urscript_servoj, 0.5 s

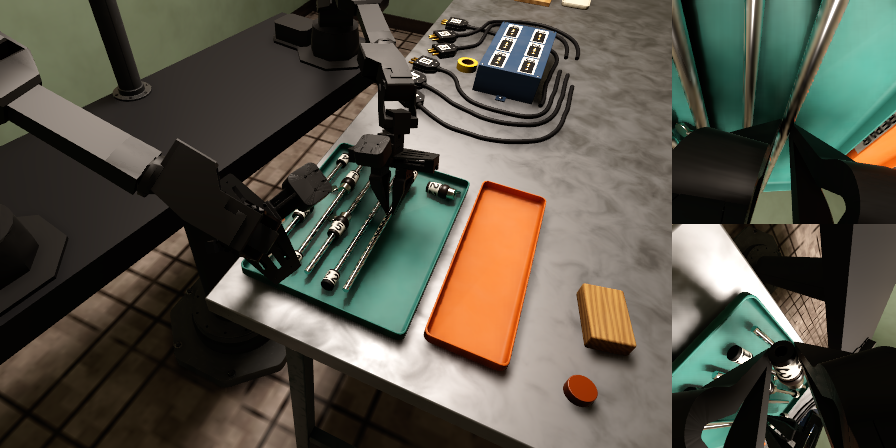R joints 19 27 90 39 83 -68, 403 -219 92, -43 51 -75, -83 11 55, 22. L joints 45 54 44 4 59 -39, 512 -5 39, 24 -32 -92, 97 15 20, 9. Camera 754 -538 587, -39 58 -72, 82 57 2
servoj([0.3309, 0.4685, 1.5755, 0.6727, 1.4449, -1.1807]) # right
rq_move(171) # right
servoj([0.7934, 0.9443, 0.7681, 0.0640, 1.0212, -0.6829]) # left
rq_move(218) # left

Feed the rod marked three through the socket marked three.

rq_move(210) # right
servoj([0.8045, 0.7221, 1.0962, 0.0136, 0.8520, -0.7463]) # left
rq_move(255) # left
